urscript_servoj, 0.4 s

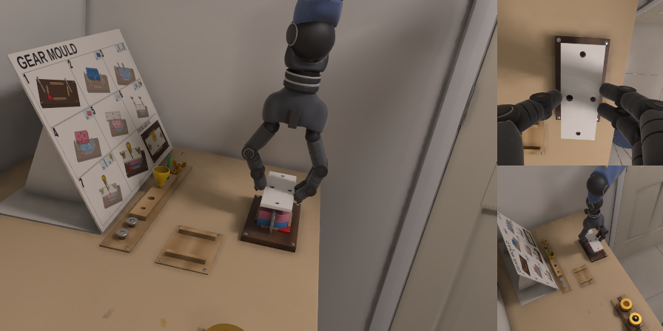R joints 107 48 -123 104 -68 6 -59, 748 -351 904, 0 0 -100, -92 -39 0, 49, tips 0 -36 176, 15 35 178, -15 36 178. Torso joints 718. Base. Camera 438 355 1243, 44 -81 -38, -84 -53 16
servoj([1.8668, 0.8326, -2.1425, 1.8131, -1.1849, 0.1071, -1.0291])
rq_move(172)
set_thumb([0.000, -0.036, 0.176])
set_index([0.015, 0.035, 0.178])
set_middle([-0.015, 0.036, 0.178])
set_torso([0.718])
set_base([0.000, 0.000, 0.0000])

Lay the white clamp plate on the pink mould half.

servoj([1.8575, 0.8316, -2.1422, 1.8087, -1.1797, 0.1024, -1.0227])
rq_move(197)
set_thumb([0.000, -0.027, 0.174])
set_index([0.015, 0.028, 0.176])
set_middle([-0.015, 0.029, 0.176])
